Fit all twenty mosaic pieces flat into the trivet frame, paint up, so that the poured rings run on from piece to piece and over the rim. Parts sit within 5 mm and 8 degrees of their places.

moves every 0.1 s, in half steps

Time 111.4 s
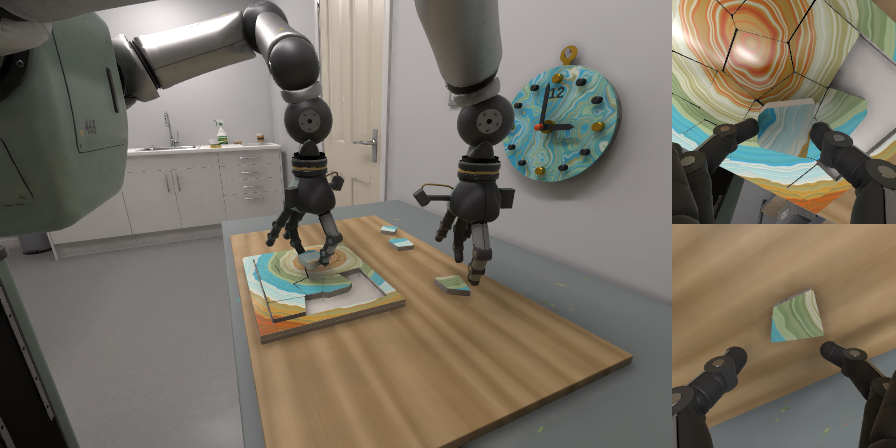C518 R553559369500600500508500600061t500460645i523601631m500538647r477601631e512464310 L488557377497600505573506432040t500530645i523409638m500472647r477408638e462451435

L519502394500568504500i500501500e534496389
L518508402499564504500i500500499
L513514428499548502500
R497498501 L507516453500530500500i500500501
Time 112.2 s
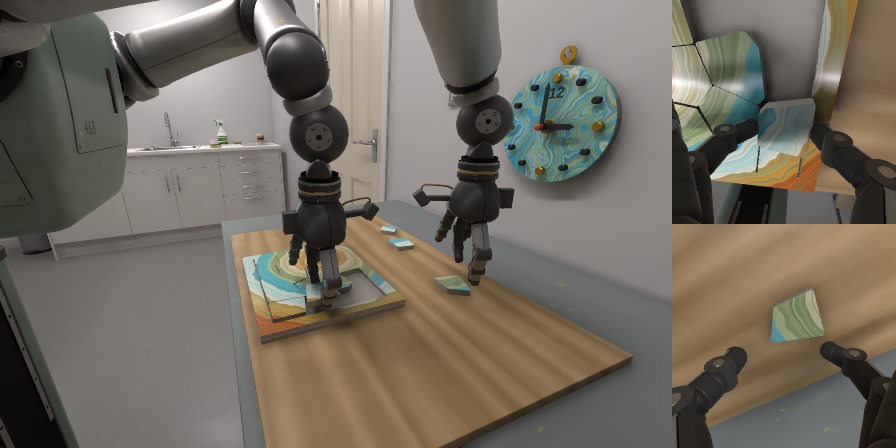C518 R553559369500600500508500600061t500460645i523601631m500538647r477601631e512464310 L492561356497600507534508406040t500530645i523409638m500472647r477408638e468452410

L497498501
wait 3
L497500503
R495498502 L496500505
hold
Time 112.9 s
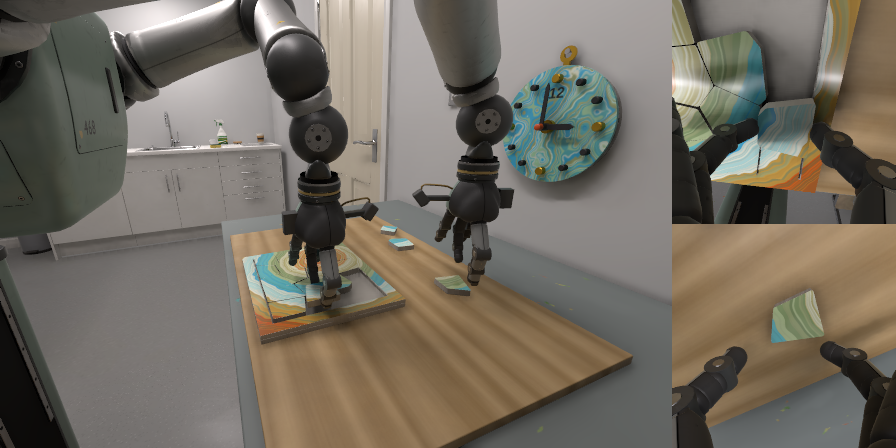C518 R553559369500600500508500600061t500460645i523601631m500538647r477601631e512464310 L492561356497600507534508406040t500530645i523409639m500472647r477408638e468452410

hold
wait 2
L497500501
L497504501
L496506500
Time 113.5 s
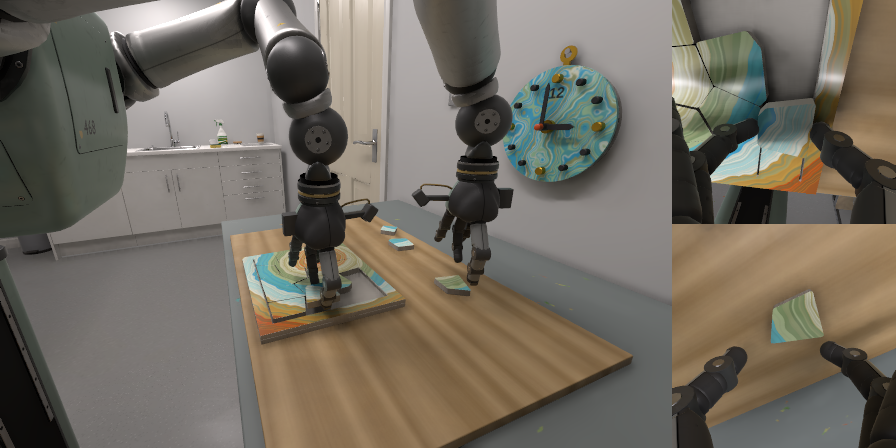C518 R553559369500600500508500600061t500460645i523601631m500538647r477601631e512464310 L492562356497600507534508406040t500530645i523409639m500472647r477408638e468453410

L497504501500502500500
L497504501
L498502499500500500500
hold
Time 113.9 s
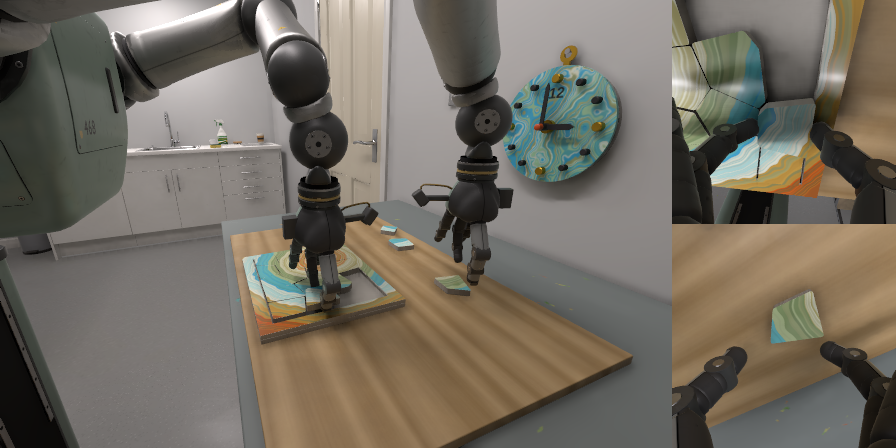C518 R553559369500600500508500600061t500460645i523601631m500538647r477601631e512464310 L492563356497600507534508406040t500530645i523409639m500472647r477408638e469453410

L497498501
hold
Lt500497500i500496497m500505499
L497500501t500499500i500499499m500502500
L496502500502500501500t500501500i500499500m500499500
hold
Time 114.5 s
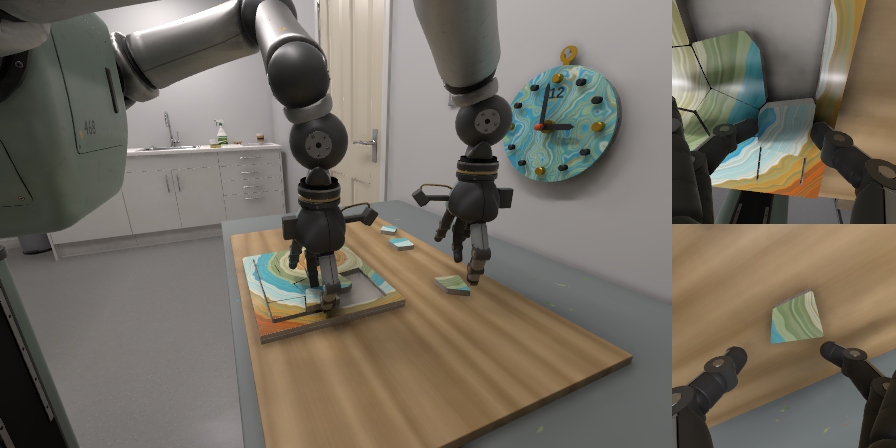C518 R553559369500600500508500600061t500460645i523601631m500538647r477601631e512464310 L492563356496600508534509406042t500531645i523410640m500471647r477408638e469454409

L497498501t500501500m500499500
Lt500501500m500499500r500499500
L499494504t500505500i500494496m500495500r500495496
L501488509500498500500i500492494m500495500r500493494
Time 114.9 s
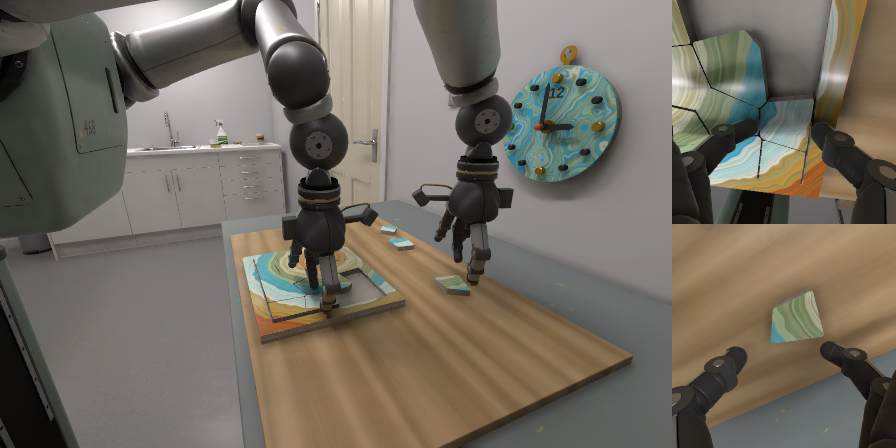C518 R553559369500600500508500600061t500460645i523601631m500538647r477601631e512464310 L492563357496600508534509406045t500533645i523407637m500470647r477406637e469453409

L507482522500494500500i500491493r500492493
R495498502 L519476550498486499500i500494495r500491493
R493498506500498500500 L535472577499480497500
R489502513500496500500 L545476601499474497500i500498498m500499500r500496496
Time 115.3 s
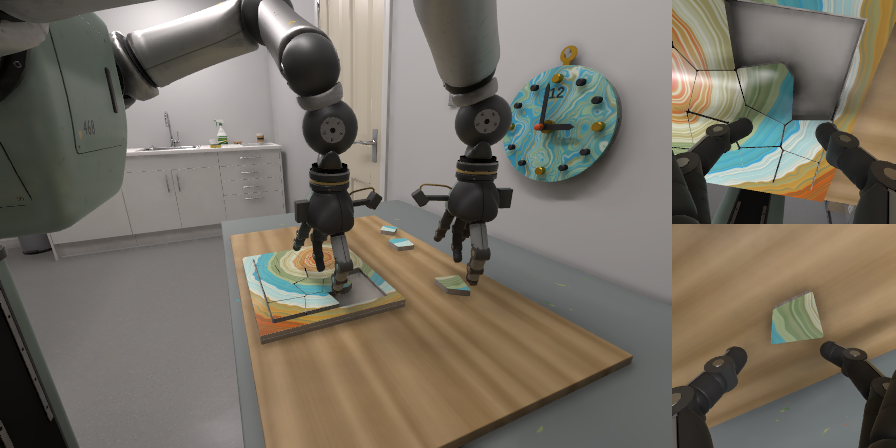C518 R552559369500600500507500600061t500460645i523601631m500538647r477601631e512464310 L496559367496600507543508410052t500536645i523399631m500466647r477400631e467451418

R483506517500496500500 L551482614499470497500r500498498
R484514515500496500500 L552490616499468497500
R487520512500496500500 L554496617499468497500i500497497
R492520505 L554500617499468497500
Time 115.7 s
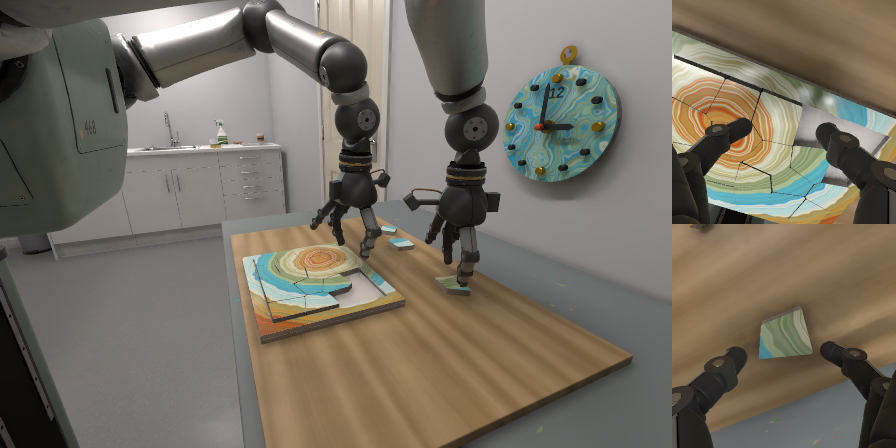C518 R549563373500600500504500600061t500460645i523601631m500538647r477601631e512466312 L508556392496600505563506422053t500536645i523400632m500466647r477398630e462451434

R496516500 L554500617499468497500
L553498614499470497500
L551498614500470496500
L553498614500468496500
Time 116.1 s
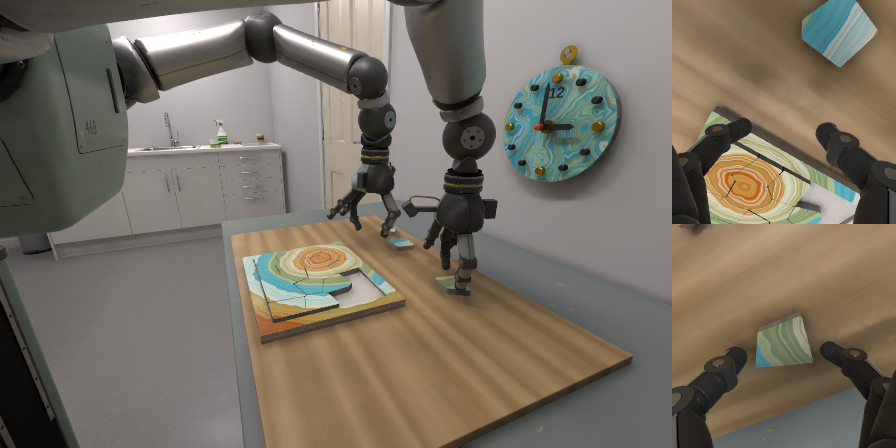C518 R549565373500600500504500600061t500460645i523601631m500538647r477601631e512467312 L520557417497600503579504439053t500536645i523400631m500466647r477398630e459454443

L554500615497468497500
L550506609497470497500
R498500499 L548514604499472497500
L535522577499480497500
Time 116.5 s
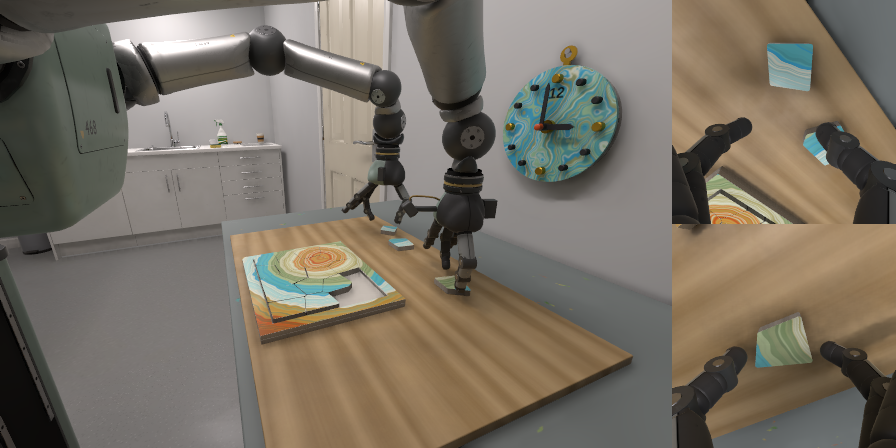C518 R549565373500600500504500600061t500460645i523601631m500538647r477601631e512467312 L531558442498600500591502459053t500536645i523400631m500466647r477398630e461461444

L525526552501486498500
L512524526501492498500e516544485
L503518508e510532491
L497510501e506520496
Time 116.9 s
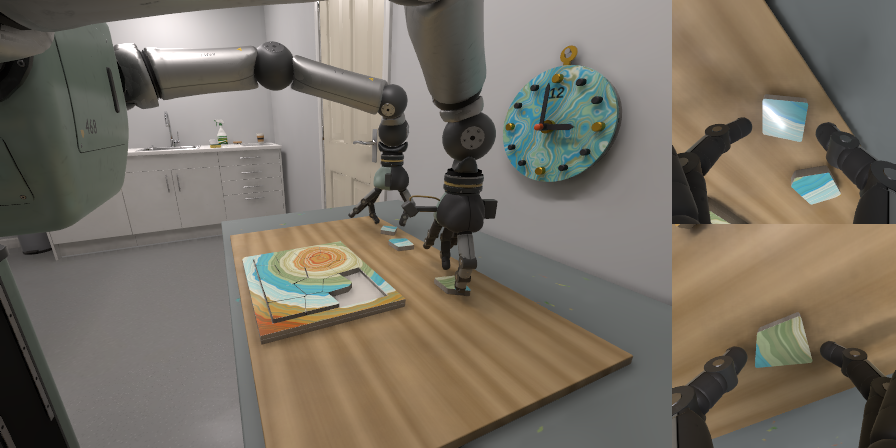C518 R549565373500600500504500600061t500460645i523601631m500538647r477601631e512467312 L535564449499600499594501465053t500536645i523400631m500466647r477398630e463468442

hold
hold
hold
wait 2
L497496497
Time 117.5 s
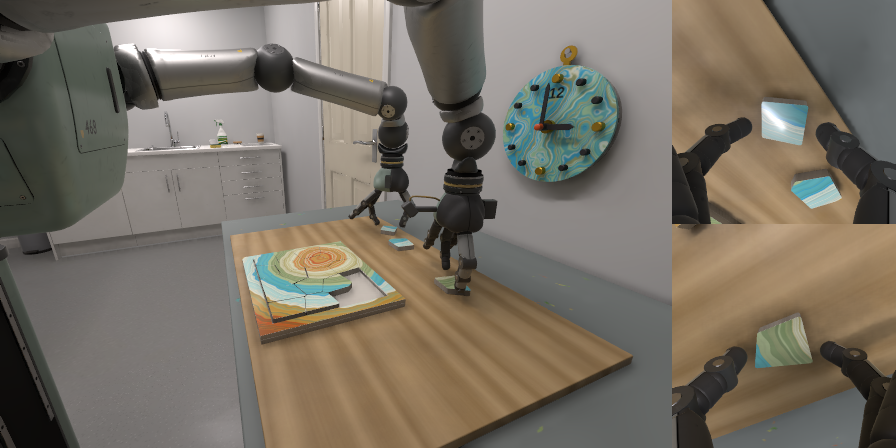C518 R549565373500600500504500600061t500460645i523601631m500538647r477601631e512467312 L535564449499600499594501465053t500536645i523400631m500466647r477398630e463469442

R497498497 L495496496
hold
hold
hold
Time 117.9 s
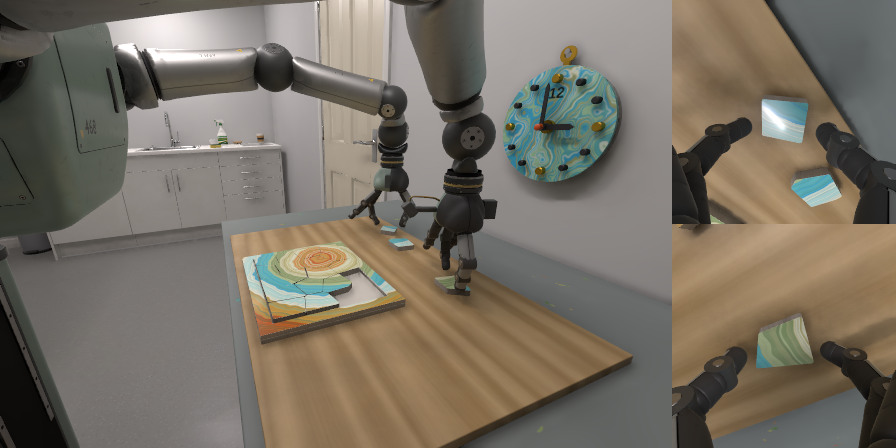C518 R549565373500600500504500600061t500460645i523601631m500538647r477601631e512467312 L535564449499600499594501465053t500536645i523400631m500466647r477398630e463469442

R500512500502500501500t500503500i500502498m500496500r500502498
R501524498t500505500m500495500
R499518497499500502500m500495500
R498506499t500505500m500494500
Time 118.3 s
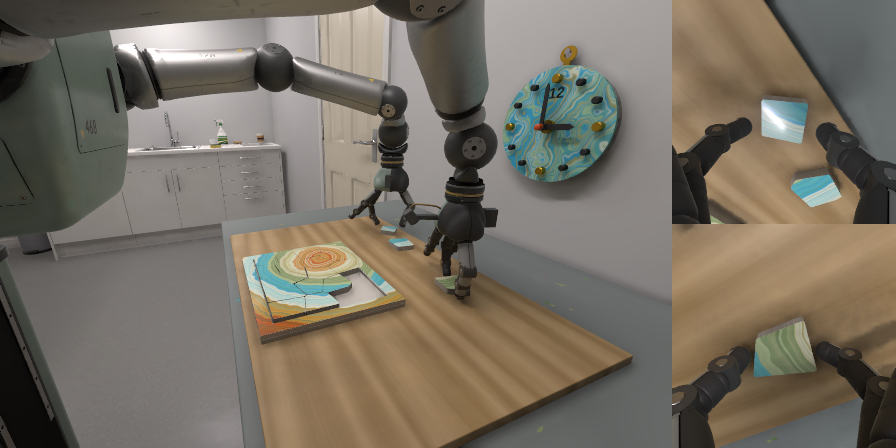C518 R550569373499600501504499600052t500463645i523600632m500533647r477600632e513470312 L535564449499600499594501465053t500536645i523400631m500466647r477398630e463469442

Rt500505500m500494500
Rt500506500m500494500
Rt500506500m500494500
R498496499t500503499i500502498m500495499r500502498
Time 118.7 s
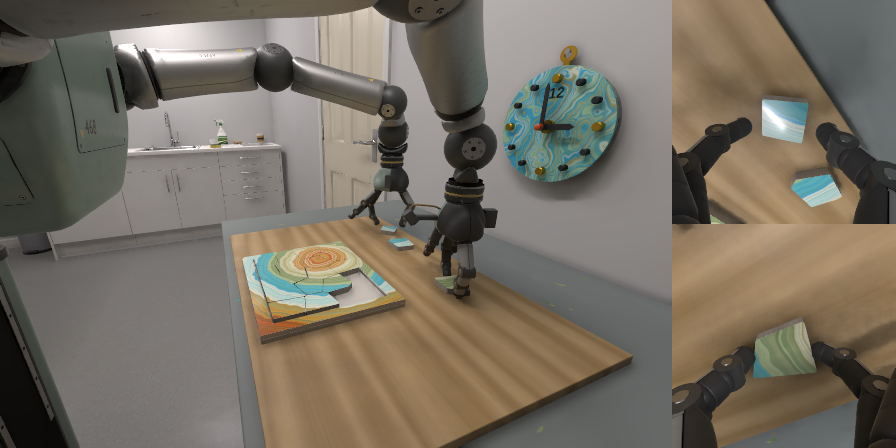C518 R549569373499600501504500600045t500467646i523600632m500530648r477600632e513470313 L535564449499600499594501465053t500536645i523400631m500466647r477398630e463469442

R498488499t500503499i500499500m500493498r500499500
R496478499i500499501r500498501
R490466498500498500500i500499501m500494498r500499501
R480458501502494501500m500495499r500501500
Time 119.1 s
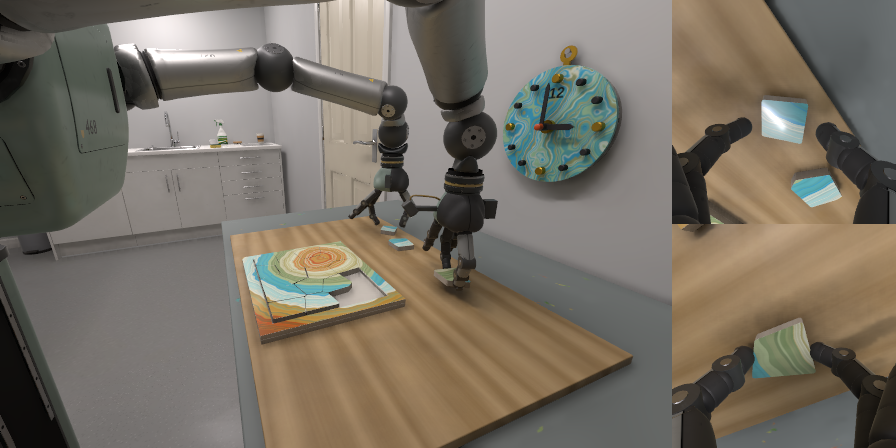C518 R548564373499600501502499600045t500466645i523597634m500529647r477595636e512467312 L535564449499600499594501465053t500536645i523400631m500466647r477398630e463469442

R452460503504488500500e500468472 L496498499
R423470505506482500500i500499501
R396482509509476504500r500498501
R380494512511470504500r500496503
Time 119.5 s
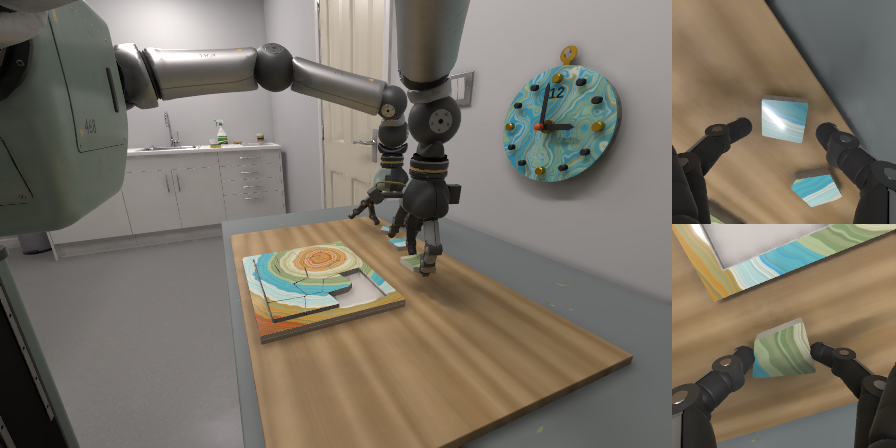C518 R530558375497600506487493599045t500467645i523596635m500529647r477595635e513462303 L535564449499600499594501465053t500536645i523400631m500466647r477398630e463469442

R378500511510470502500
R382502511511472500500r500497502e502502479
R411506509508478501500e502504490
R438510506506484502500e502510501
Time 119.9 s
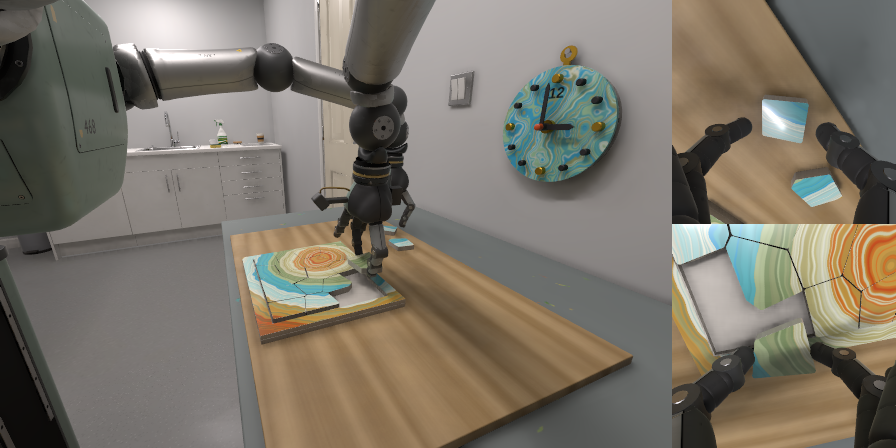C518 R508559377495599512469487594045t500467645i523596635m500529647r477591638e513462297 L535564449499600499594501465053t500536645i523400631m500466647r477398630e463469442

R467512502504492501500e502510501
R487510501
hold
hold
hold
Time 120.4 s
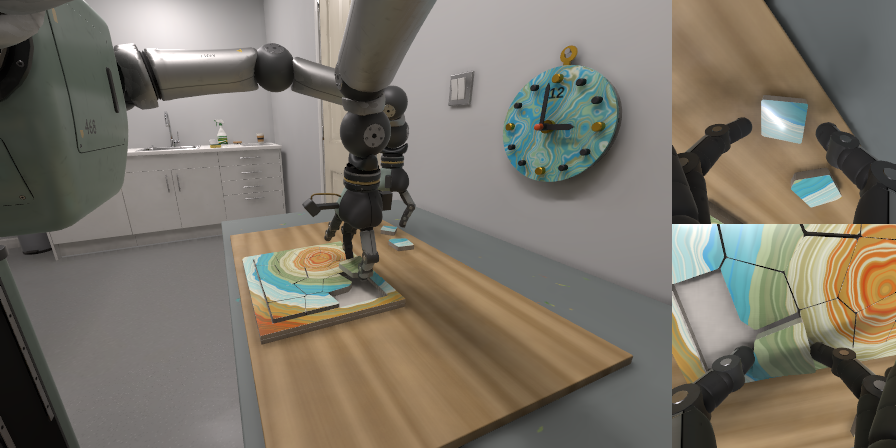C518 R506561377495599513467485593045t500467645i523596635m500529647r477591638e514463297 L535564449499600499594501465053t500536645i523400631m500466647r477398630e463469442

R501504498499500502500
R500508500
R500512500
R498512499
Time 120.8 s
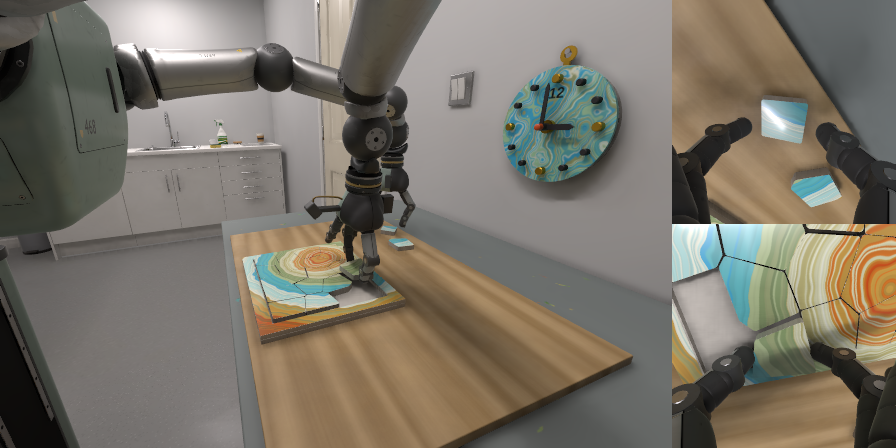C518 R506563377494599513467486593045t500467645i523596635m500529647r477591638e514465298 L535564449499600499594501465053t500536645i523400631m500466647r477398630e463469442

R498508499
R498504499
R498502499
hold
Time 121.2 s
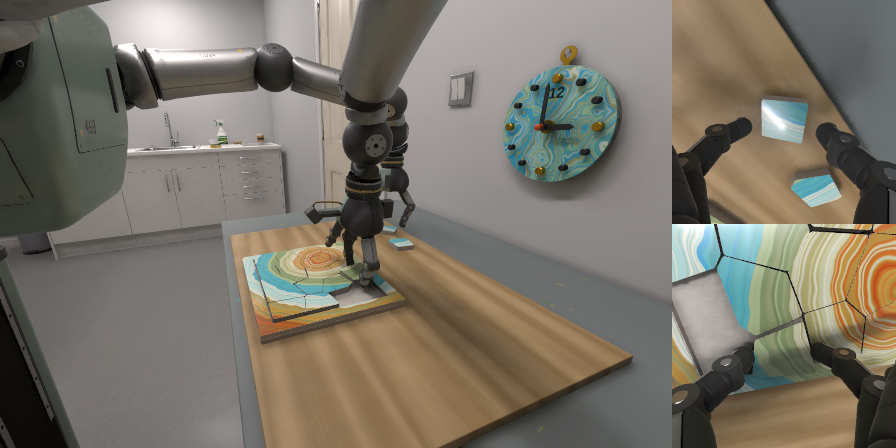C518 R506565377494599513467486593045t500467645i523596635m500529647r477591638e514466298 L535564449499600499594501465053t500536645i523400631m500466647r477398630e463469442

hold
hold
R496500499
R496500499500498500500
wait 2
